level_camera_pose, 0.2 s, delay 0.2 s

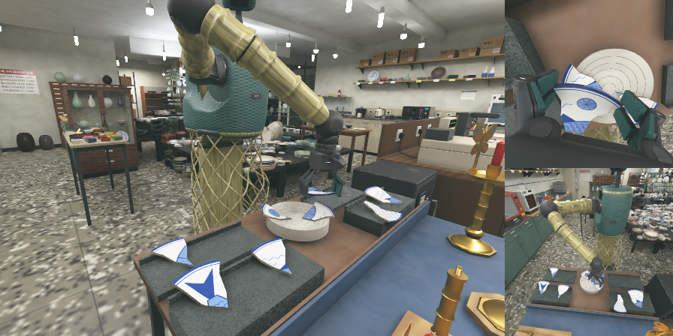R 233 297 740, 0 100 4, -99 0 -13, 101. Base. Camera 1213, 1 28 96, 100 -2 0
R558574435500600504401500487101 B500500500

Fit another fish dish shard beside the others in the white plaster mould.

R544580421501600500400501496086
